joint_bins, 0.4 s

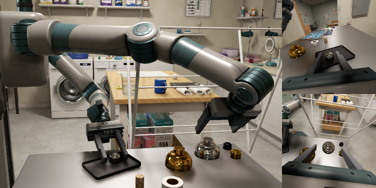R joints 93 34 125 35 86 110 39, 624 -599 120, 15 72 -68, 98 -20 0, 106. L joints 45 -17 -95 84 13 -25 35, 321 -498 21, 4 -96 -29, -100 -4 0, 58. Torso joints 731. Camera 133 -1308 418, 31 92 -22, 95 -32 1

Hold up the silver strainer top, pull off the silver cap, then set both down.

128 128 128 128 128 128 128 212 138 136 132 156 130 108 136 116 128
